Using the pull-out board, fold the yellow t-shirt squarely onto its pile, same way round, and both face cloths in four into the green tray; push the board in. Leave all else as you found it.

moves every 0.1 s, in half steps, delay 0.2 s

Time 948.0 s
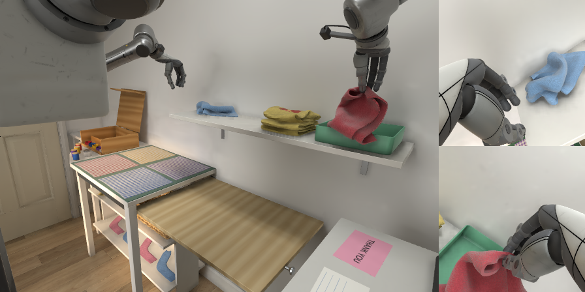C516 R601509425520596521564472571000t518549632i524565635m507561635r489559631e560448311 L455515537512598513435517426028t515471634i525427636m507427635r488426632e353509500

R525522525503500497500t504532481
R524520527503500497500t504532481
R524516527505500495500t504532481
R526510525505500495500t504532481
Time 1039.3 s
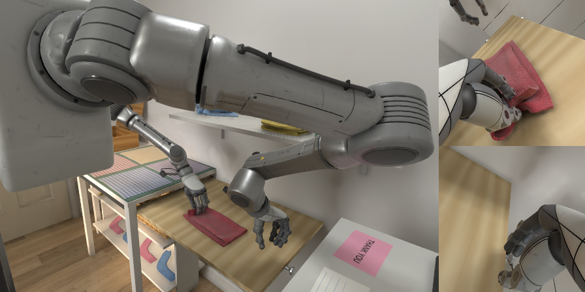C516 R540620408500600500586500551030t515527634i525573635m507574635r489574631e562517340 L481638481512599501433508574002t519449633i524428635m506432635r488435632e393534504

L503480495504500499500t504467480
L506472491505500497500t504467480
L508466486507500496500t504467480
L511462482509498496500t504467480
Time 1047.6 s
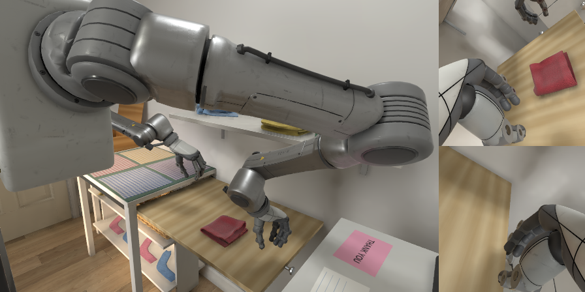C516 R540620408500600500586500551030t515527634i525573635m507574635r489574631e562517340 L475598480516597517407510534031t515473634i525426636m506426636r488425632e361533502

L440494563494472498500
L440496563494472498500
L440496563494470498500
L441494561494470498500
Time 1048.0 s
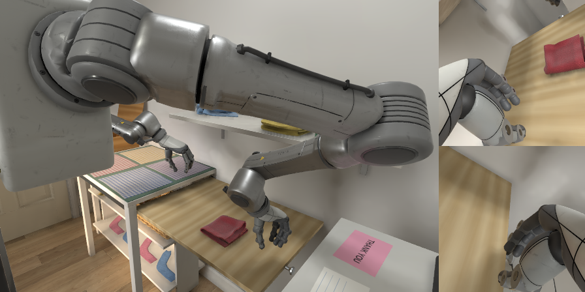C516 R540620408500600500586500551030t515527634i525573635m507574635r489574631e562517340 L463597494514598515402512514031t515473634i525426636m506426636r488425632e346529499

L444494556494474498500
L464496536496484499500
hold
hold
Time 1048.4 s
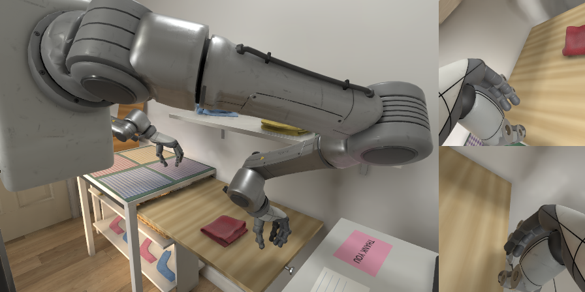C516 R540620408500600500586500551030t515527634i525573635m507574635r489574631e562517340 L451596507513598513401514494031t515473634i525426636m506426636r488425632e335524495

hold
hold
hold
hold
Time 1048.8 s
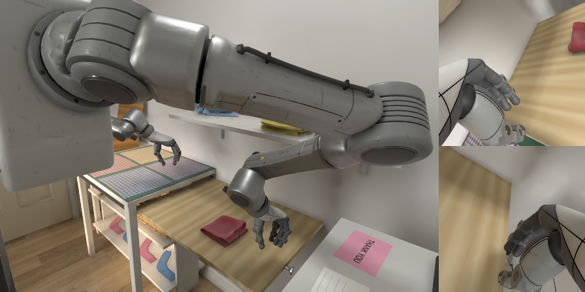C516 R540620408500600500586500551030t515527634i525573635m507574635r489574631e562517340 L449596509513598513401514491031t515473634i525426636m506426636r488425632e334524494

L501498496
hold
hold
hold
R489494512502512499500t500499500i500501500m500501500r500501500
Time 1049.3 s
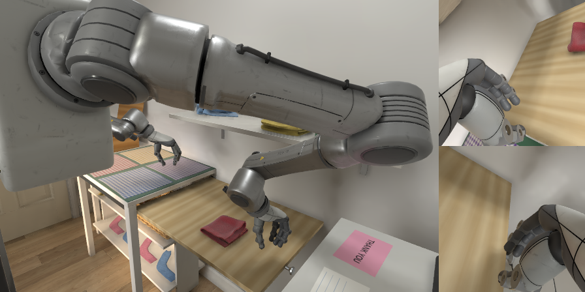C516 R540620408500600500586500551030t515527634i525573635m507574635r489574631e562517340 L449596508512598513401514491031t515473634i525426636m506426636r488425632e334524494

R476490527505524495500t500498500i500502500m500502500r500502500
R468490535505528495500i500502500r500502500
R468490535505528495500 L498498499
R469488533505528495500t500499500i500502500m500501500r500502500
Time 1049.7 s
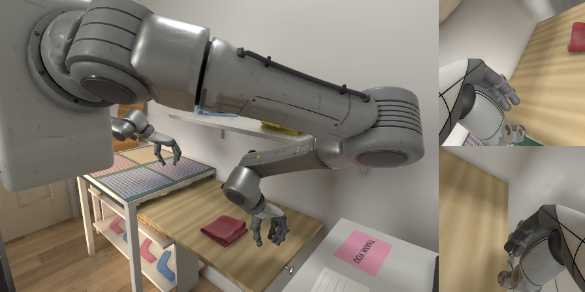C516 R538619411502600502590498544032t515527634i525574635m507575635r489575632e561520343 L449596508512598513401514491031t515473634i525426636m506426636r488425632e334524494

R469488531506528493500t500499500m500501500
R471490532506528493500t500498500i500502500m500502500r500502500e476522570
R471490534505528495500e475508580
R470488536503528495500t500498500i500502500m500502500r500502500e473502582
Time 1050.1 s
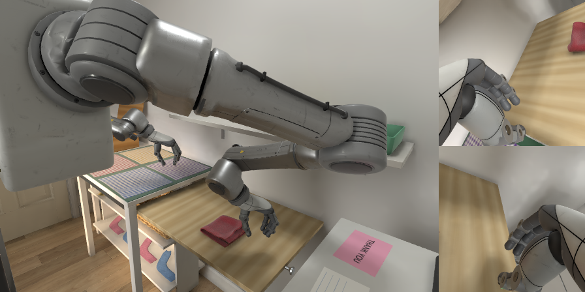C516 R532617418506600505597493525035t514525634i525577635m507576635r489577632e557528354 L449596508512598513401514491031t515473634i525426636m506426636r488425632e334524494

R471488534503528495500i500501500r500501500e467502580
R471492534503528495500t500497500i500502500m500502500r500502500e465500578
R471494534503528495500e462502575
R468500535503530497500e456506573
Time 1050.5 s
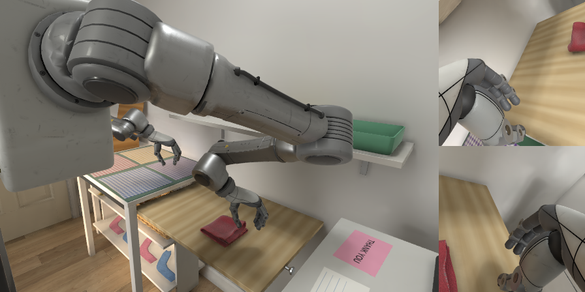C516 R526615426511599506599489505039t514523634i525579635m507579635r489579632e552529370 L449596509512598513401514491031t515473634i525426636m506426636r488425632e334524494

R470506538501530496500e453506570
R470512538501530498500e449506569
R470512538499530498500e448506565
R470514538498530499500e445508560
